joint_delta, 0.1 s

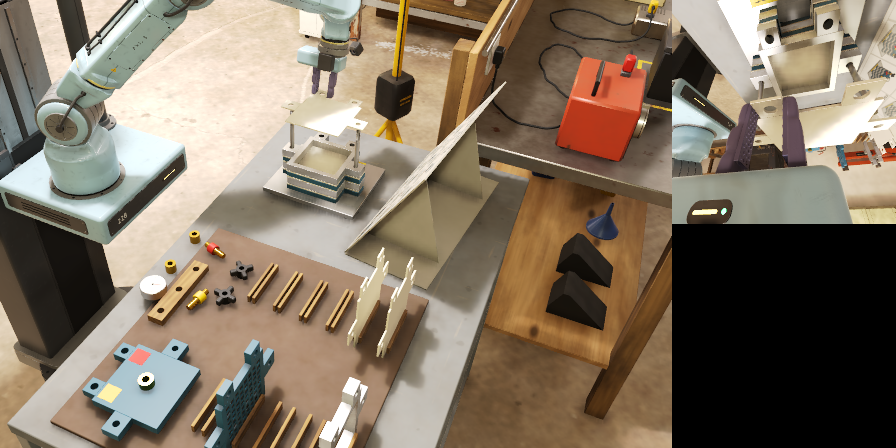R joints -22 39 27 80 -52 90 118, 516 319 211, 0 -21 -98, 100 -1 0, 27. Torso joints 541. Base. Camera 1027 -869 962, -28 69 -66, 91 40 4

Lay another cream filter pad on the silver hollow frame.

R495509499502502487513474 B500500500
